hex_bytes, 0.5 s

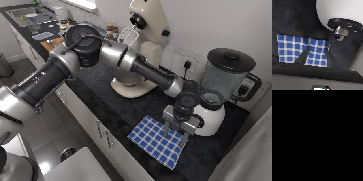R 175 595 349, 1 100 0, 79 -1 -62, 67. Camera 1521, 1 66 75, 100 -1 0

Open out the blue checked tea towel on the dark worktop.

9DB58D8018127FA486796
